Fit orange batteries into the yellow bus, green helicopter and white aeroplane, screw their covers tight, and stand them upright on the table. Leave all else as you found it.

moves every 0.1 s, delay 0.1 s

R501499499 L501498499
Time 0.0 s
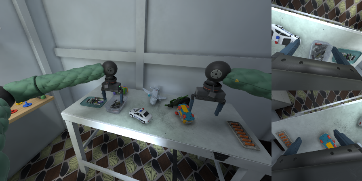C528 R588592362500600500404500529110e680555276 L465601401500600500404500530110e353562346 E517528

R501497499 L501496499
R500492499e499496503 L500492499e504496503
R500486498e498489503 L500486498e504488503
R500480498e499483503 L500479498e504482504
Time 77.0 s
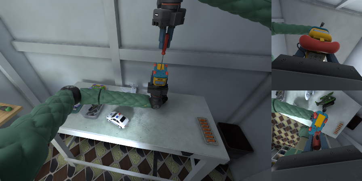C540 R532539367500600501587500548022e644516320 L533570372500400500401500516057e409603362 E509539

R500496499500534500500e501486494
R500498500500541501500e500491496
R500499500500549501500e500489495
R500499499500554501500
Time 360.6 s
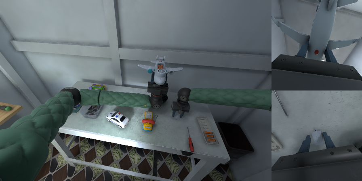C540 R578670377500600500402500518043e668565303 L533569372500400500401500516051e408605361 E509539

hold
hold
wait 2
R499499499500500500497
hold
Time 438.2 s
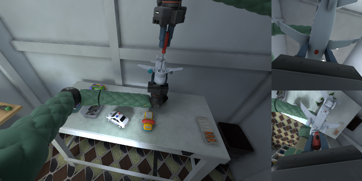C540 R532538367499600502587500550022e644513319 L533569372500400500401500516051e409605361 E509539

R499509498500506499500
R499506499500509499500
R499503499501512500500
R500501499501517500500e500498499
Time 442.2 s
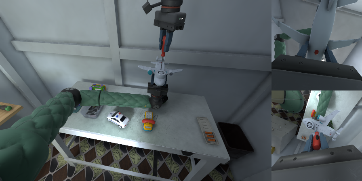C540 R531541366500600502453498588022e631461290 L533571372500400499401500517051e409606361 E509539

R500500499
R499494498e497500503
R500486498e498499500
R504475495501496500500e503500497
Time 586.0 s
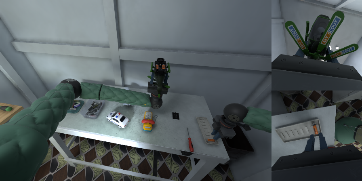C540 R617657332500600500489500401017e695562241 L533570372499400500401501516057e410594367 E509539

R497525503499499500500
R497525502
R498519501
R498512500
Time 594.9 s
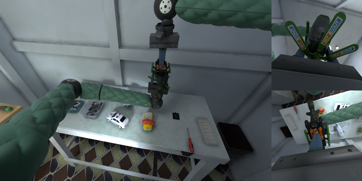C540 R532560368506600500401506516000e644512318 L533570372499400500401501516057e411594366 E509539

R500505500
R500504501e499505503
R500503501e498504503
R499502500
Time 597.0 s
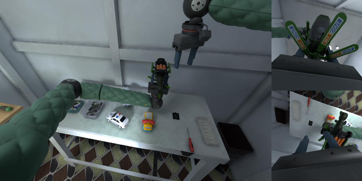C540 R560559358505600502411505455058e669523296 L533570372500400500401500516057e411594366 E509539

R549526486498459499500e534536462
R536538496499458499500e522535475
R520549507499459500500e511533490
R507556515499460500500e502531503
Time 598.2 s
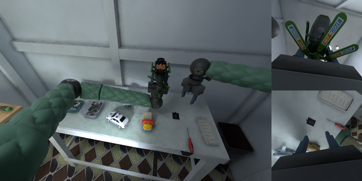C540 R580625372501600501557500418058e676559292 L533570372499400500401500516057e411594366 E509539

R498557519500464500500e487526517
R499555519500465500500e486525517
R498552518500467500500e484523519
R498542515500473500500e486519516
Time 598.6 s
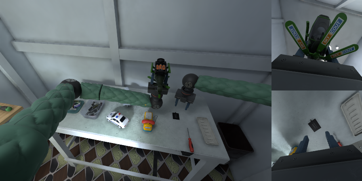C540 R580650380501600500591499459058e671569298 L533570372499400500401501516057e411594366 E509539

R498529510500481500500e489515512
R499512505500490500500e493507508
hold
hold
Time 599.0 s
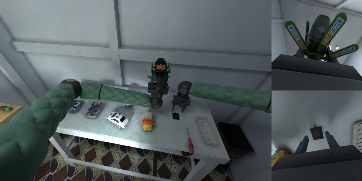C540 R580661384500600499598499482058e669572301 L533570372499400500401501516057e411594366 E509539

hold
hold
hold
R499499500
hold
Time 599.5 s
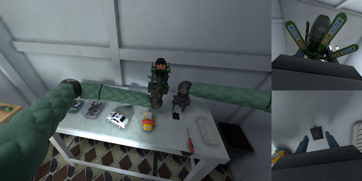C540 R580661384500600500598500482058e669572301 L533570372499400500401500516057e411594366 E509539

hold
R498498499
hold
hold
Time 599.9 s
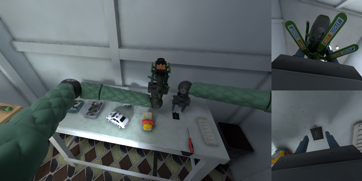C540 R579661384500600500598500482058e669572301 L533570372499400500401501516057e411594366 E509539

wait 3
R499507500
R500516500
R500521500501500501500
R499520500
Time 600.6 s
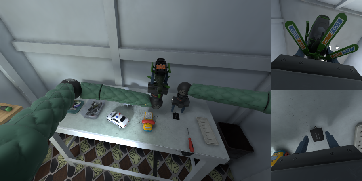C540 R579666384500600500598500482058e668575301 L533570372499400500401501516057e411594366 E509539

R499516499
R499509500
R500503499
hold
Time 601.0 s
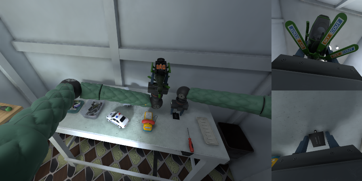C540 R579672385500600501598501482058e667578301 L533570372499400500401501516057e411594366 E509539

hold
R499500499500500500497
hold
hold
R499500499500500500497
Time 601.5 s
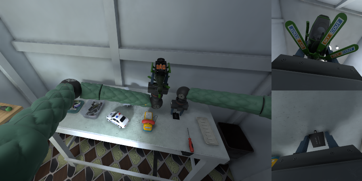C540 R580672385500600501598500482055e667578302 L533570372499400500401500516057e411594366 E509539

hold
R499500499500500500497
hold
R499500499500500500497
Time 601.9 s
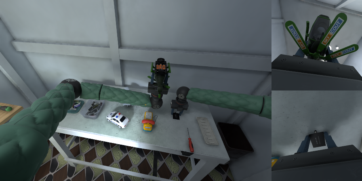C540 R580672385500600500598500482048e667578302 L533570372499400500401501516057e411594366 E509539

hold
R499500499500500500497
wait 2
R499485499
R499468499e501487502
R499450499e504478500
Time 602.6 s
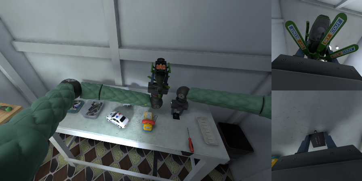C540 R580668384500600500598500482048e668575301 L533570372500400500401500516057e411594366 E509539

R500441499e504475500
R501435500
R502435500
R501432500500500499500e501475501
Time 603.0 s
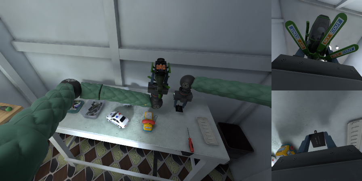C540 R580644385500600500598500482048e671563299 L533570372499400500401501516057e411594366 E509539

R501433500e499472503
R501433500499500499500e498473503
R502434499e497475503 Le504502500
R501434499499500499500e497475503
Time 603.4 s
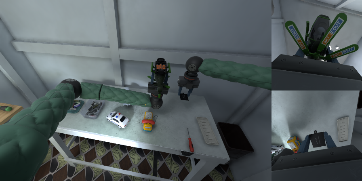C540 R581616385501600500598499482048e672551298 L533570372499400500401501516057e411594366 E509539

R501434499e495474504
R501433500500500499500
R501433500
R500433499499500499500e492476507
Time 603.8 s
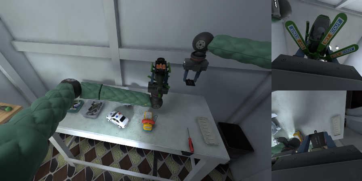C540 R582587385502600500598498482048e671538297 L533569372499400500401501516057e411594366 E509539

R496438498e489473509
R480442495500499499500
R463455490
R448468487500500498500
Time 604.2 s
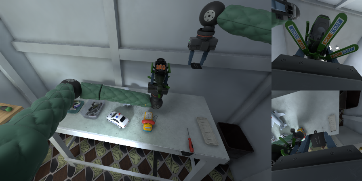C540 R577562384503600500598497483048e666528302 L533570372499400500401500516057e411594366 E509539

R440481485e468484532
R438487484e467485531
R438488483e464486531
R439490483499500500500e463489531
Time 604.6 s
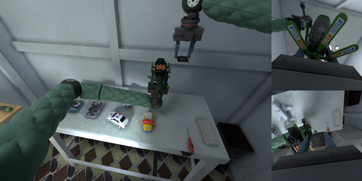C540 R552554378505600499598495482048e653519313 L533570372499400500401501516057e411594366 E509539

R443495484500500499500e463492530
R461507488
R481518493500500500500
R495515497
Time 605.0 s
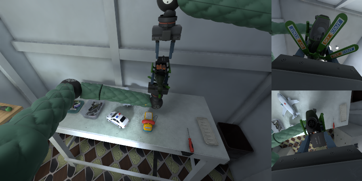C540 R533555372506600499598494482048e643518322 L534570372499400500401501516057e412594366 E509539

hold
hold
hold
hold
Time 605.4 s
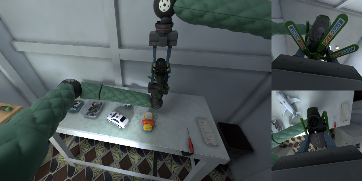C540 R532558372506600499598494482048e643519322 L533570372499400500401501516057e411594366 E509539

hold
hold
hold
hold
hold
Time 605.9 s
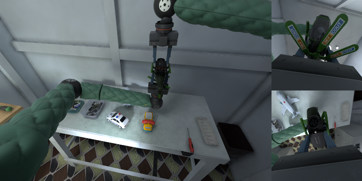C540 R532558372506600499598494482048e643519322 L533570372499400500401501516057e411594366 E509539

hold
hold
R500499498
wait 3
R500501499
R500503499500499501500
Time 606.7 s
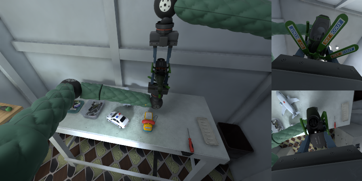C540 R533558372506600499598494482048e643519322 L533570372499400500401501516057e411594366 E509539

R501504499
R501504499500499501500
hold
R499500499
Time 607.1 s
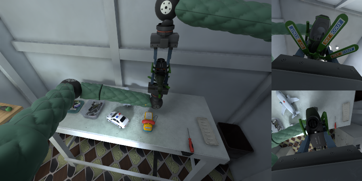C540 R533561372504600499599496484048e645521321 L533570372499400500401501516057e411594366 E509539

hold
hold
R499499499500500500507
hold
hold
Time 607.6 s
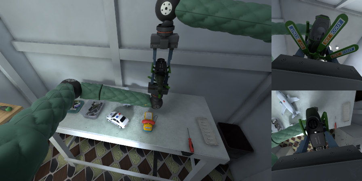C540 R533561372504600499599496484055e645521322 L533570372499400500401501516057e411594366 E509539

hold
R499497498
R498495498
R498493499
R499492499
R499494499500500500460
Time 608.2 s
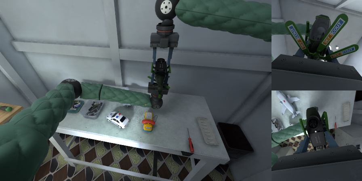C540 R533559372504600499599496484055e644520322 L533570372499400500401501516057e412594366 E509539

R499497498500500499460
R499499499501500498460
R500501501501500499460
R500502501500500500468
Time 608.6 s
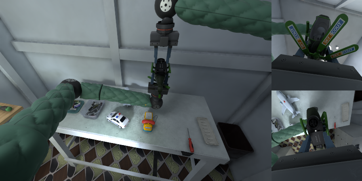C540 R533559372506600500599494484021e644520322 L533570372499400500401501516057e412594366 E509539

Re498502502
hold
hold
hold
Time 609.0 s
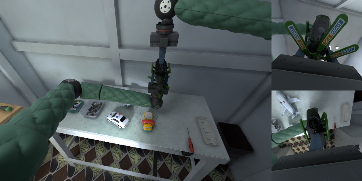C540 R533559373506600499599494484000e644519322 L533570372499400500401501516057e411594366 E509539

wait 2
R499500499
R500501499
R500502499
R499501498
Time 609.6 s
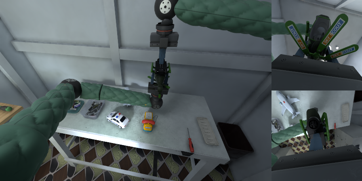C540 R533560373506600499599494484000e644519322 L533570372499400500401501516057e412594366 E509539

R499501497
R499501496
R498501495
R498500495
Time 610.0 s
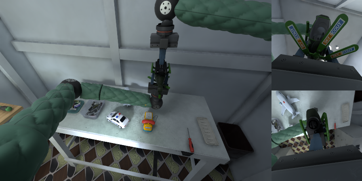C540 R533560372506600500599494484000e644520321 L533570371500400500401500516057e412594366 E509539

R498500494
R498501494
R498501494
R498501495
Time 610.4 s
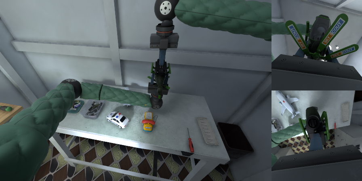C540 R533560371506600500598494484000e644520321 L533570371499400499401500516057e412594366 E509539

R499501495
hold
R499501497
hold
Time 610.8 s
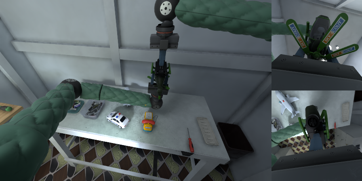C540 R533560370506600500599494484000e644520321 L533570371500400499401500516057e412594366 E509539

hold
R499498499
R499495501
R499493502
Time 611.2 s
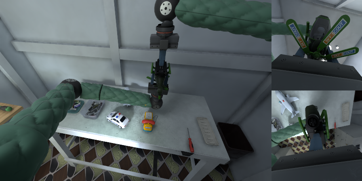C540 R533560370506600500599494484000e644519321 L533570372499400500401500516057e412594366 E509539

R499493502
R499494501
hold
hold
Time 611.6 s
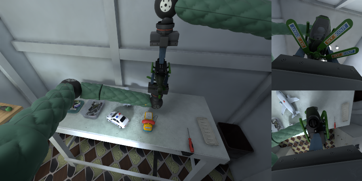C540 R533558372505600499599494484000e644519321 L533570372499400500401501516057e412594366 E509539

hold
hold
hold
hold
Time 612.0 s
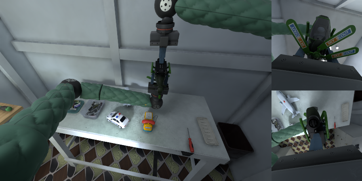C540 R533558372506600499599494484000e644519322 L533570372499400500401501516057e411594366 E509539

R500501494503500499500
R501502490506500499500
R502502490
R503503493
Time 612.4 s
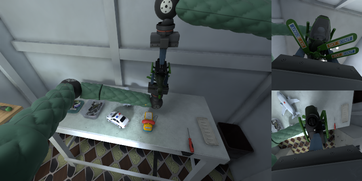C540 R533559369506600504598494484000e646519320 L533570372499400500401501516057e412594366 E509539

R502503496
R500502499
R499502500
R498501501
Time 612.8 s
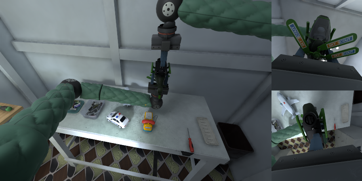C540 R534560369506600505598495483000e646520320 L533570372500400500401500516057e411594366 E509539

R497500501
R497500501
R497500502
R497500502e497501503
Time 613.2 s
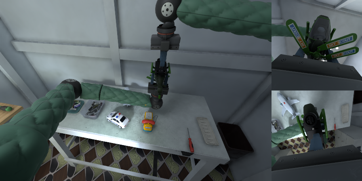C540 R534561369507600504598494483000e646520320 L533570372499400501401501516057e412595366 E509539

R497500502e497501503
R497500502e497504504
R497500502e496505505
R497500502e496505505
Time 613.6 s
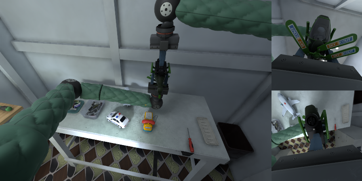C540 R533560371506600504598494483000e645518321 L533570372499400501401501516057e412594366 E509539

R497500502e497506505
R497501502
R497501501
R497500501
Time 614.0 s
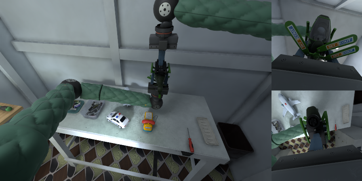C540 R532561372507600504598494483000e644519321 L533570372499400501401501515057e412595366 E509539

R497500502
R497501502
hold
hold
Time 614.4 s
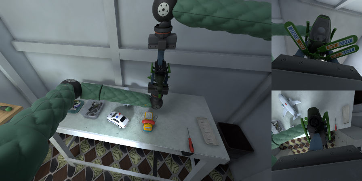C540 R531561373507600504598494484000e643519322 L533570372499400501401501516057e412595366 E509539

hold
R499500499
R500500497
R502500497
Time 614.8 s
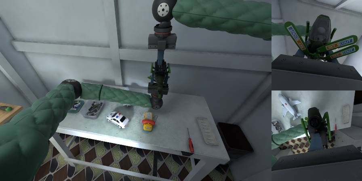C540 R531561372507600504598494484000e643519322 L533570372499400500401501516057e412595366 E509539

R502500497
R503500497
R503500496
R503500496
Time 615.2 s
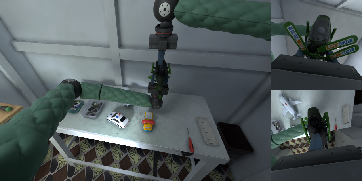C540 R533561372506600505598495483000e645519321 L534570371500400500401500516057e412594366 E509539

R503500497
hold
hold
R500500498
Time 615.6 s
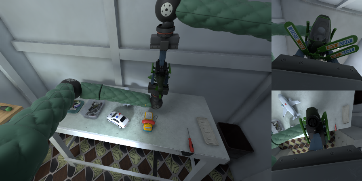C540 R533561371506600505599495484000e645519320 L534570371500400500401500516057e411594366 E509539

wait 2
R499500497
hold
R498500496
R498500495
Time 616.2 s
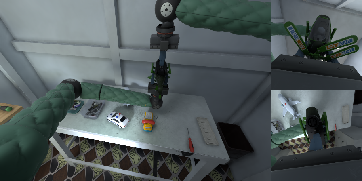C540 R533561371506600505598495484000e645519320 L534570371500400499401500516057e412594366 E509539

R498500495
R499499496
R499499496
R499499495
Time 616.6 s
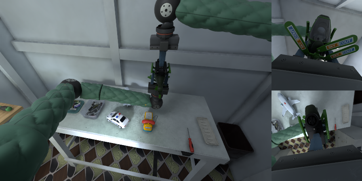C540 R533561370506600505598494483000e645519320 L533570372499400499401500516057e412594366 E509539

R499499495
R499500496
hold
R499500497
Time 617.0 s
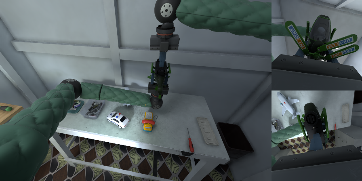C540 R533561369506600505598494483000e645519320 L533570372499400499401500516057e412594366 E509539

hold
hold
hold
R498485498
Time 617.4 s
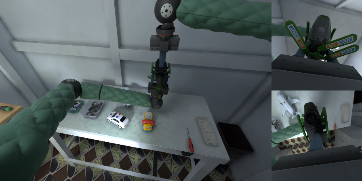C540 R533561368506600505598494483000e645519320 L533570372499400499401500516057e412594366 E509539

R502473498501500500540e499490497
R520478494505500500540e516494484
R541491489509500499536e535505470
R554504486511501499500e545514461
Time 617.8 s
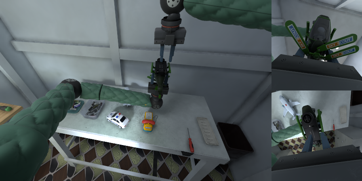C540 R542554366507599511598495483042e653516312 L534570372499400500401501516057e412594365 E509539

R557515486511501499500e547521457
R550530489512500499500
R540542491512500498500
R530549493511500498500
